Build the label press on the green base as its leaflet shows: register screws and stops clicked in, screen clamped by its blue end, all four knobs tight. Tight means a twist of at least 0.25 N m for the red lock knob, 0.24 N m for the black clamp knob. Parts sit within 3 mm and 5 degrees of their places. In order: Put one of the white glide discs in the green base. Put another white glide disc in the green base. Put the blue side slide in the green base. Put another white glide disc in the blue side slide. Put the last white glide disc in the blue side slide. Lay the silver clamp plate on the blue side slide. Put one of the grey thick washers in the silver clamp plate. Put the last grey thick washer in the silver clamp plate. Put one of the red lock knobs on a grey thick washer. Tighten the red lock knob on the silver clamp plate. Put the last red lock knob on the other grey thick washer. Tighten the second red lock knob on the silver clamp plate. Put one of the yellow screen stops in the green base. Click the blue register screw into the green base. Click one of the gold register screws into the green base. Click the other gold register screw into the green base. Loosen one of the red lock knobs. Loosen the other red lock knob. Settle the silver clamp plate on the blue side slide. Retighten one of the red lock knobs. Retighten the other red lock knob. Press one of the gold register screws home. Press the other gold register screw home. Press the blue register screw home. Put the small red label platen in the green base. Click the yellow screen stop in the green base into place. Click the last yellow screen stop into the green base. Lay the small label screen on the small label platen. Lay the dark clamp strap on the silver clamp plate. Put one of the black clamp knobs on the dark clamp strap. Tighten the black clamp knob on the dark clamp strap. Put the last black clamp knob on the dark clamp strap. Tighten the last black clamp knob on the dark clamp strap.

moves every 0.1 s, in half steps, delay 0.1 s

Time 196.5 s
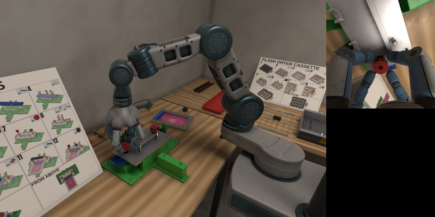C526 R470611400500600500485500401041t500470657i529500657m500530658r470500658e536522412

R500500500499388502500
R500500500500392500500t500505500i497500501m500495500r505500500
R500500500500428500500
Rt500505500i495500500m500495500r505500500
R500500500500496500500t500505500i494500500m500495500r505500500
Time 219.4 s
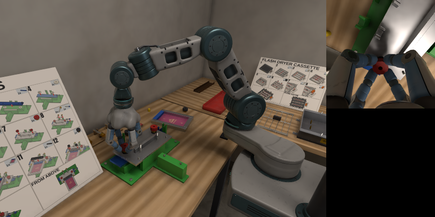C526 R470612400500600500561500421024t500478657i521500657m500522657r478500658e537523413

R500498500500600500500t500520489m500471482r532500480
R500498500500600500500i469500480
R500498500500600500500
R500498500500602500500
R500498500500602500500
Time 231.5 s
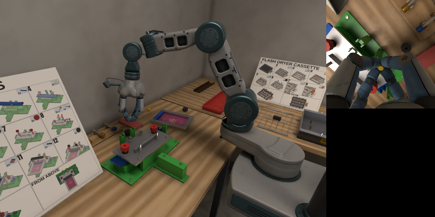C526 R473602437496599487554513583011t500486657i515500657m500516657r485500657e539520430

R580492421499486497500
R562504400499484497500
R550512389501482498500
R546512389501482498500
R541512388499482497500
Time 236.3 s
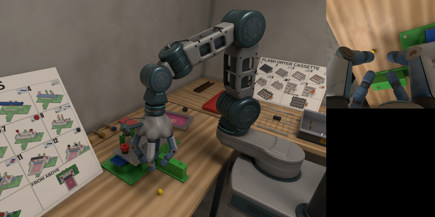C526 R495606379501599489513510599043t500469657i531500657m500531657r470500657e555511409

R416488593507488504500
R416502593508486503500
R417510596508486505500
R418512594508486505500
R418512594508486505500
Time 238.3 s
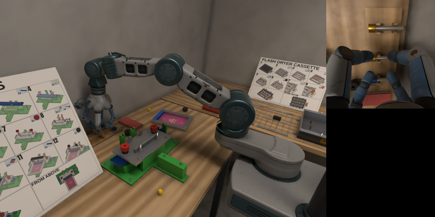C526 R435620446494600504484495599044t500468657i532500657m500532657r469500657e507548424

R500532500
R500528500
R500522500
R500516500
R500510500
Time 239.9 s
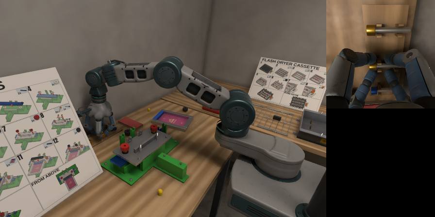C526 R434629446494600504484495599030t500475657i523500657m500525657r476500658e507550425

Ri495500500m500496500
Ri495500500m500496500
Ri495500500m500495500
Ri500500499m500495500
Rt500501500i497500499m500499500r502500499
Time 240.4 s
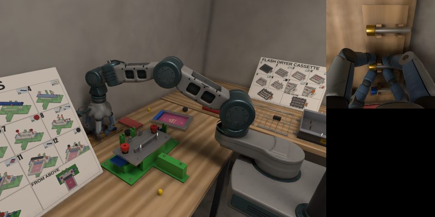C526 R434629446494600504484495599026t500474657i518500658m500519657r475500658e507551425

Rt500506498i490500495m500492496r510500496
Rt500510496i483500492m500486492r517500493
Rt500509496m500486492r515500493
hold
Ri485500492
Rm500488494
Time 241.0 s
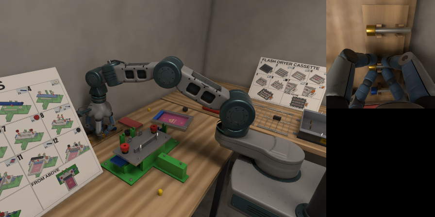C526 R434629446494600504484495599020t500477656i516500657m500516656r478500657e507550425

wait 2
R507500493
R514500485
R516500482e514482500
R515500481
R515500484
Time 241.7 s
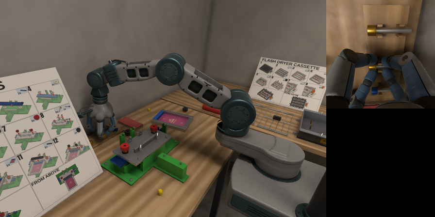C526 R437629444494600504484495599020t500477656i516500657m500516656r478500657e509547425

R516500482
R515500481
R515500484
R509500489
hold
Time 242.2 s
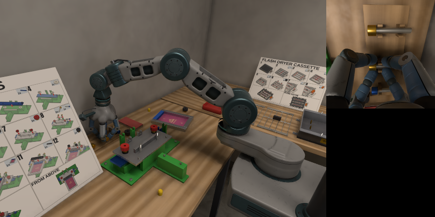C526 R440629439494600504484495599020t500477656i516500657m500516656r478500657e512543423

R501500498
Ri484500492m501489495
Rt500505498i488500494m500492496r510500496
Rt500502499i496500498m500497498r503500498
Rt500499500i501500500m500501500r499500500
Rt500497500i503500500m500503500r497500500
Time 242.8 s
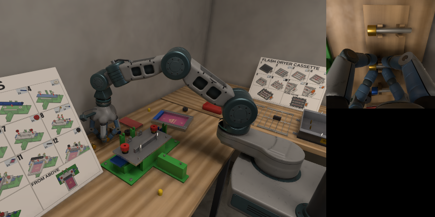C526 R441629439494600504484495599021t500477657i516500657m500517657r478500657e512542423

Rt500495500i505500500m500505500r495500500
Rt500491500i515500499m500513500r492500500
Rt500494500m500513500r493500500
Rt500499501i508500500m500508501r497500501
Rm500502501
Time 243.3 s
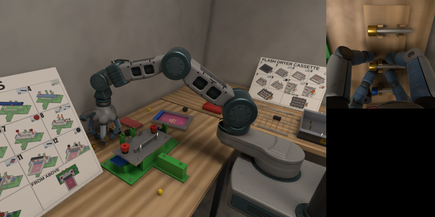C526 R441629438494600504484495599041t500468657i529500657m500528657r470500657e512542423

Rr501500500
R500496500
R502480501
R507462504
R520442510498500496500
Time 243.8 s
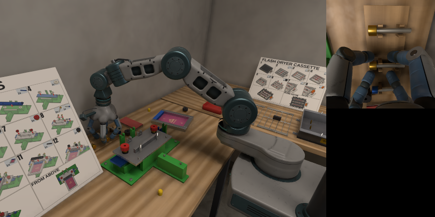C526 R441628439494600504484495599042t500470658i531500657m500530658r470500657e513541423

R532428513497500493500
R538424515495500492500
R540426516494500494500
R535440516496500495500
R526458512
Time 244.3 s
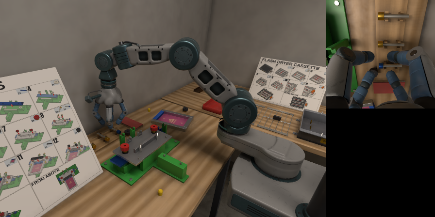C526 R449610442498600501483499599041t500470658i531500657m500530658r470500657e520533425

R513480506
R503494502499500497500
hold
R500500500
Rt500499500m500501500r499500500
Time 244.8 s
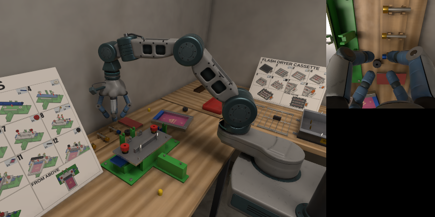C526 R452604443500600500483500599041t500470658i531500657m500530658r470500657e522531426

Rt500491503i514500504m500509503r485500504
R500500500t500470506i546500504m500530506r454500504
Rt500452503i574500492m500549503r426500492
Rt500452497i575500478m500552497r425500479
Rt500467494m500536494
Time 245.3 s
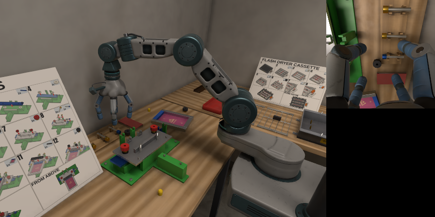C526 R453604443500600500483500599099t500440664i572500662m500557664r428500662e522531426

hold
Ri510500492r490500491
hold
Rt500505499m500495499
Rt500512500m500489500
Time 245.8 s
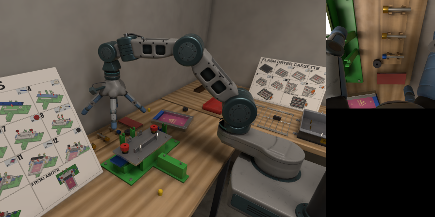C526 R453604443500600500483500599160t500407658i623500639m500593658r377500639e522531426

Rt500511500m500489500
Rt500511500m500489500
Rt500511499m500490499
Rt500511499m500490499
Rt500511500m500489500
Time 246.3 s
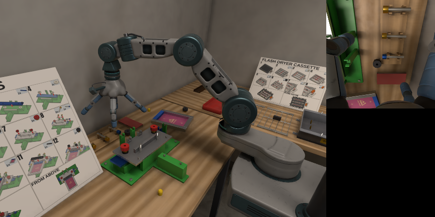C526 R453604443500600500483500599133t500425658i624500638m500577658r376500638e522531426

Rt500513500m500488500
Rt500513500m500488500
Rt500511500m500488500
Rt500505500m500495500
Rt500503500m500495500
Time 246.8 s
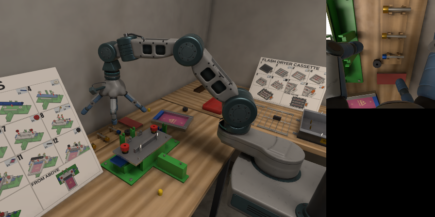C526 R453604443500600500483500599097t500444657i624500638m500560658r376500638e522531426

Rt500502500
Rt500507499i497500502m500490499r502500502
Rt500503500i501500500m500496500r501500500
Rt500498500m500499500
Rm500502500r499500499
Rm500502500
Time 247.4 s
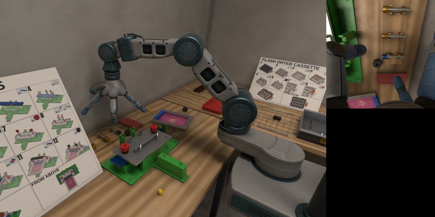C526 R453604443500600500483500599085t500448657i624500638m500552657r377500639e522531426

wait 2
R499502502500498500500
R497514512500490500500
R492528523500478500500
R490536530500454500500
R489538528499434502500
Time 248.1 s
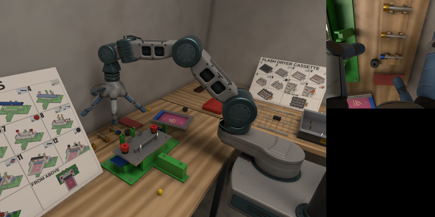C526 R452607446500600500475500597088t500447657i624500638m500553657r376500638e521533427

R490536527499426502500
R490536527500428500500
R490536527500442500500
R491532525500460500500
R494520517502478501500
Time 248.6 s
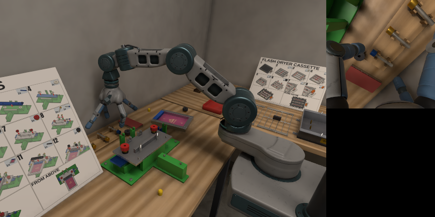C526 R449617453500600499424501565088t500447657i624500638m500553657r376500638e517541432

hold
hold
hold
R503516499500502500500
R501532498
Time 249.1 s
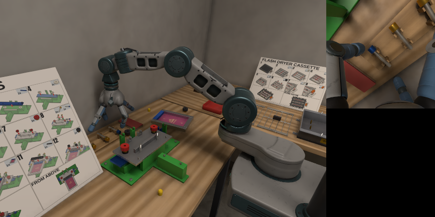C526 R448620455500600500418500557088t500447657i624500638m500553657r376500638e516543433

R501536498e500516507
R500532500
R501524503
R500518500
R500512500
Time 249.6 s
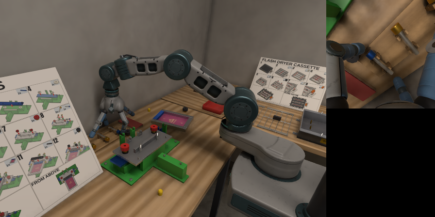C526 R448628455500600500419500558088t500447657i624500638m500553657r376500638e515546434

R502508501
hold
hold
hold
Rt500505500m500495500
hold
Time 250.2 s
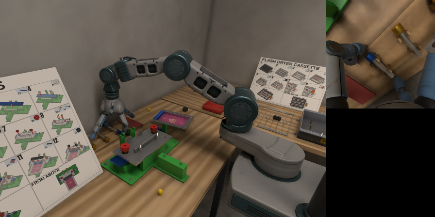C526 R448630455500600500418500558087t500447657i624500638m500553657r376500638e515547435

Rt500505500m500495500
Rt500505500m500495500
Rt500505500m500495500
Rt500505500m500495500
Rt500505500m500495500
